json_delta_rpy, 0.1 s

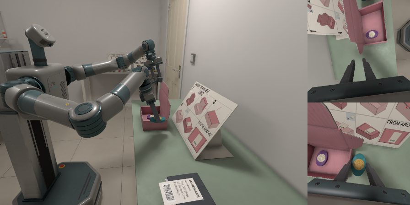R 715 -168 925, 36 3 -93, 9 -100 0, 56. L 745 169 1049, 30 -6 -95, -95 -9 -29, 30. Base. Camera 638 -937 1303, 7 93 -35, 100 -6 3

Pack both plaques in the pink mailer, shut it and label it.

{"right": {"position": {"x": -0.2, "y": 23.0, "z": -0.7}, "rotation": {"roll": 0.0, "pitch": 0.4, "yaw": 0.0}, "grip": 0.36}}
